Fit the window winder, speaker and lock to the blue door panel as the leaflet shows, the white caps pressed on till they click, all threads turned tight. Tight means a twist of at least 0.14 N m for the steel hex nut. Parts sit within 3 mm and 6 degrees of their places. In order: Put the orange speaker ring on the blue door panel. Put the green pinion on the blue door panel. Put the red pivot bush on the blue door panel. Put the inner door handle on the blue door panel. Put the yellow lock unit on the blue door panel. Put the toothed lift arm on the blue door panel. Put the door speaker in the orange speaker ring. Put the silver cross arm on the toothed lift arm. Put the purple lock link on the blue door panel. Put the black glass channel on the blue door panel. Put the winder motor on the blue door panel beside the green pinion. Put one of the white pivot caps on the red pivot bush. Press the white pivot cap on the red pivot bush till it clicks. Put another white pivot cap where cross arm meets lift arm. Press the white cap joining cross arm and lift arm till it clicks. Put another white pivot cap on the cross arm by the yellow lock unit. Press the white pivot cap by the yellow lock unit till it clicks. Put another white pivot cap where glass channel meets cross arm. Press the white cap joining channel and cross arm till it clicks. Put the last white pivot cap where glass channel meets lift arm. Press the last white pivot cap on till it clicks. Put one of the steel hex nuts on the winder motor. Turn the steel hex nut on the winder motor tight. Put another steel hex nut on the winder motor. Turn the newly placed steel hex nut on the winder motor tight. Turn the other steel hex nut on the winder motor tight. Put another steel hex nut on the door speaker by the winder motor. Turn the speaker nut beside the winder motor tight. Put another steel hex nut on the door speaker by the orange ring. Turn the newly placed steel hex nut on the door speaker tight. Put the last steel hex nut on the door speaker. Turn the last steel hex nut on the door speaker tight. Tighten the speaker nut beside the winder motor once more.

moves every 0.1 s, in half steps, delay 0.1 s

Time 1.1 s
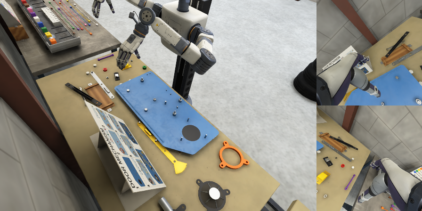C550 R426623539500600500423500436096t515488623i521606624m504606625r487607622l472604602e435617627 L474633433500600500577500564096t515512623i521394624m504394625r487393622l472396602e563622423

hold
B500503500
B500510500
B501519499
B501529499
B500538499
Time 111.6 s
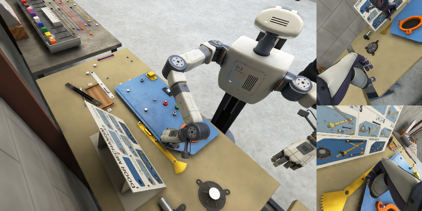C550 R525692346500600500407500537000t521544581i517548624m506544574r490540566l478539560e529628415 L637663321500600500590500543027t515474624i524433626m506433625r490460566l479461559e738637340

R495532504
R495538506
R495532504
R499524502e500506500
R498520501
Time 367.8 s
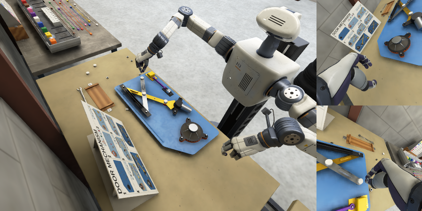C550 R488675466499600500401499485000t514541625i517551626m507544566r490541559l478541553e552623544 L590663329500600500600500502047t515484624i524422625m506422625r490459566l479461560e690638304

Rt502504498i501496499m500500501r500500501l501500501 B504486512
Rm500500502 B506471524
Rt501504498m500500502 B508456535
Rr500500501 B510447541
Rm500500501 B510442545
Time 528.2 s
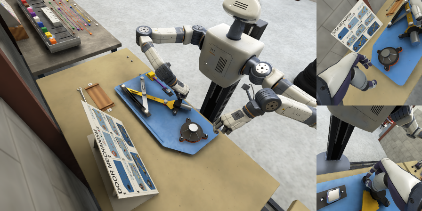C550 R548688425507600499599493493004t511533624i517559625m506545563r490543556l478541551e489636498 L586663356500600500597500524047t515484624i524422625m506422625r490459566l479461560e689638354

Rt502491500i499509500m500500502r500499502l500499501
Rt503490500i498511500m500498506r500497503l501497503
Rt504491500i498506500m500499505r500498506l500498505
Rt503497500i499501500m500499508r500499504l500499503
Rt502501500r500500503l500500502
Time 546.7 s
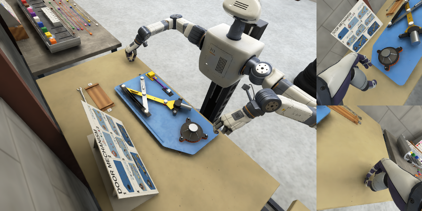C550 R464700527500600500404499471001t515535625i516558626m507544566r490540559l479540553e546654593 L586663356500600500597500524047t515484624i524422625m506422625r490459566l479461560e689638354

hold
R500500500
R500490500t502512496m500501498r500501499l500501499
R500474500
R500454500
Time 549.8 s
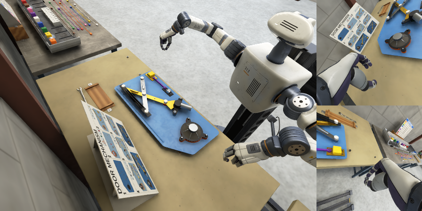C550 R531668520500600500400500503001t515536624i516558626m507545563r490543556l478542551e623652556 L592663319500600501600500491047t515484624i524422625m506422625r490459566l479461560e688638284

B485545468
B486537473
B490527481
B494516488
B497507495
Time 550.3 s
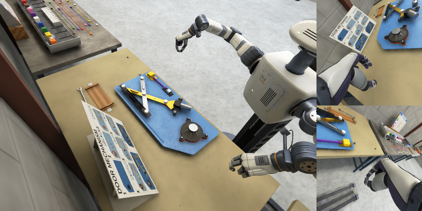C550 R552667516499600500401499512001t515536624i516558626m507545563r490543556l478542551e646652545 L595663311500600501598500482047t515484624i524422625m506422625r490459566l479461560e688638268

hold
hold
hold
hold
R503500474500496500500
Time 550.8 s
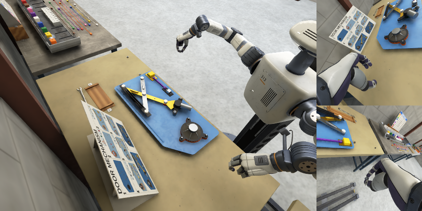C550 R551668517500600500401500512001t515536624i516558626m507545563r490543556l478542551e646652545 L594663311500600500598500482047t515484624i524422625m506422625r490459566l479461560e688638268

R503502447500490500500
R502502410500484500500
R503502386500480500500
R504502367500478500500e442474501
R505504358500476500500
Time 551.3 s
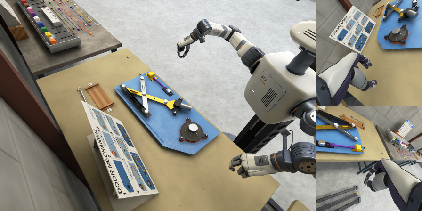C550 R552668495500600500400500499001t515536624i516558626m507545563r490543556l478542551e638647545 L594663311500600500598500482047t515484624i524422625m506422625r490459566l479461560e687638268

R506504354500474500500
R506504354498474501500
R506504354498474501500
R505502357498476501500
R505502357498476499500e383432444
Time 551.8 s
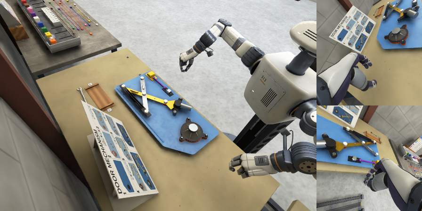C550 R554669455499600500403499476001t515536624i516558626m507545563r490543556l478542551e614634539 L594663311500600500598500482047t515484624i524422625m506422625r490459566l479461560e687638268

R506504354499474498500e380428430
R505502357500474500500
R506504354498474501500
R504502355498476501500
R507504356498474501500e408460382
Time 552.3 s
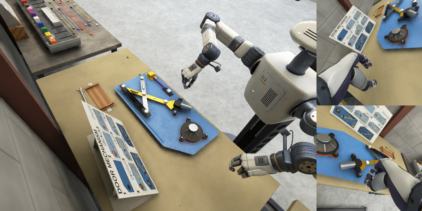C550 R555670423500600500410500457001t515536624i516558626m507545563r490543556l478542551e585619518 L594663311500600500598500482047t515484624i524422625m506422625r490459566l479461560e687638268

R505502357500474500500e419464378
R506504362500476500500e432474379
R506508383498480501500e448490399
R505516413498484501500e466498423
R501524448498490501500
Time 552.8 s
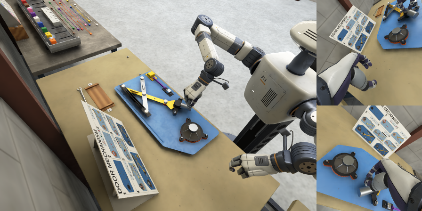C550 R556673391500600500420500440001t515536624i516558626m507545563r490543556l478542551e570613491 L594664311500600500598500482047t515484624i524422625m506422625r490459566l479461560e687638268

R500530471
R499538490
R499544496
R500546500
R500540500
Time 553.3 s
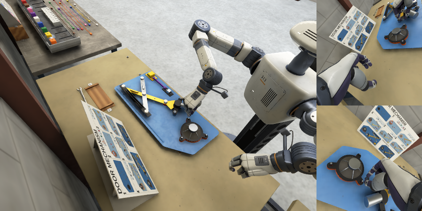C550 R556681388500600499420500440001t515536624i516558626m507545563r490543556l478542551e567618486 L594663311500600500598500482047t515484624i524422625m506422625r490459566l479461560e687638268

R501526502
hold
hold
R500500500
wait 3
R499500502
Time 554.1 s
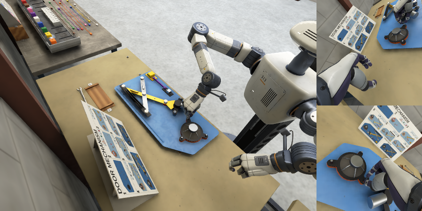C550 R556685389500600499420500440001t515536624i516558626m507545563r490543556l478542551e566621486 L594663311500600500598500482047t515484624i524422625m506422625r490459566l479461560e688638268

hold
hold
hold
R502504499500498500500
R502508499
hold
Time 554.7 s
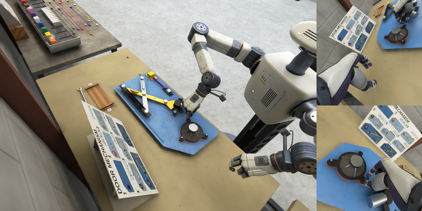C550 R556686389500600499421500439001t515536624i516558626m507545563r490543556l478542551e566621486 L594663311500600500598500482047t515484624i524422625m506422625r490459566l479461560e688638268

hold
hold
R500504500
R500510500
R501516502
R500518500
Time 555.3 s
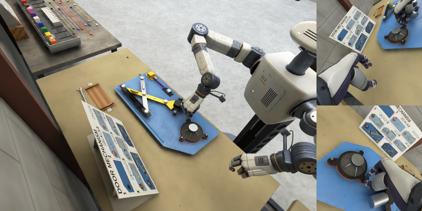C550 R556688389500600499421500439001t515536624i516558626m507545563r490543556l478542551e566622486 L594663311500600500598500482047t515484624i524422625m506422625r490459566l479461560e688638268

R500514500e499502496
hold
hold
hold
R500500500500516500500
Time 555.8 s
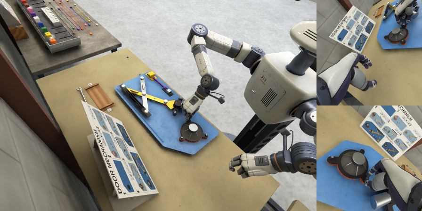C550 R556689389500600499421500439001t515535624i516558626m507545563r490543556l478542551e566623486 L594663311500600500598500482047t515484624i524422625m506422625r490459566l479461560e687638268

R500500500500534500500
R500500500500556500500
R500500500500572500500e485494431
R500500500500588500500
R500500500501594502500
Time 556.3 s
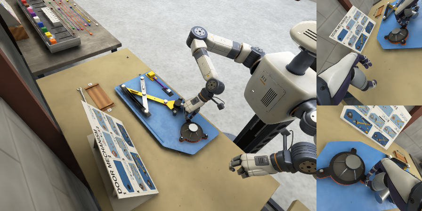C550 R556689389500600499400500492001t515535624i516558626m507545563r490543556l478542551e563622473 L594663311500600500598500482047t515484624i524422625m506422625r490459566l479461560e688638268

R499500498501590502500e492504411
R500500500502578499500
R500500500502562499500e501492441
R500500500500546500500e505480455
R500500500500528500500
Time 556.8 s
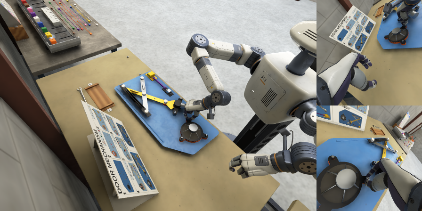C550 R556689389499600500411499546001t515535624i516558626m507545563r490543556l478542551e562622457 L594663311500600500598500482047t515484624i524422625m506422625r490459566l479461560e688638268

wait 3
Rt501506498i501494498
Rt500501500i500500501
Rt500498500i500502500
Rt500496500i499504500
R500500500t500491500i499508499m500500502r500499502l500499501
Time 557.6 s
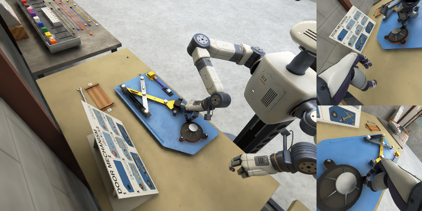C550 R556689389499600500412500548004t515534625i516560626m507545563r490543556l478542551e562621455 L594663311500600500598500482047t515484624i524422625m506422625r490459566l479461560e688638268

Ri499508499m500497504r501497503l501498505
Rt500495500i500505500m499500505r500498506l500499503
Ri500501500m500498505r500499504l501498506
Rm499500507r500500503
Rr500500502
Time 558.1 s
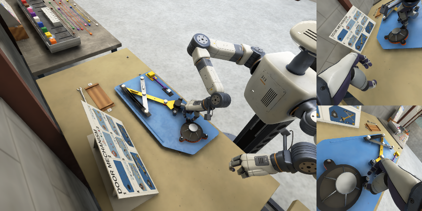C550 R556689389499600500412500548014t515526624i515568626m507543570r490540562l479539557e562621455 L594663311500600500598500482047t515484624i524422625m506422625r490459566l479461560e688638268

Rm500501504r500500502l500500502
Rr500500502
Rr500500502
Rr500500502
hold
R500500500500494500500
R502500499500472500500
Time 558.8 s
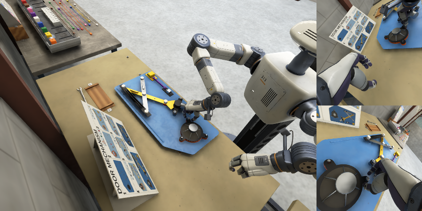C550 R556689389499600500412500548015t515526624i515568626m507544574r490540566l478539559e562621455 L594663311500600500598500482047t515484624i524422625m506422625r490459566l479461560e688638268

R504498499500446500500e502486541
R504498501500430500500
R504498501500424500500
R505500503500426500500e506492569
R506500505500430500500
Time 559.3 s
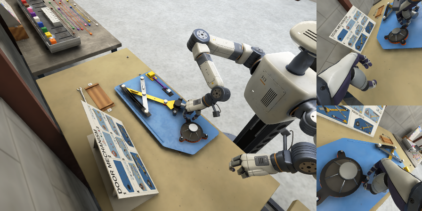C550 R557689389500600500400500500015t515526624i515568626m507544574r490540566l478539559e563618469 L594663311500600500598500482047t515484624i524422625m506422625r490459566l479461560e688638268

R515500508500454500500
R523500514500480500500
R522500518
R517502522i500494499
R515502521i501490499
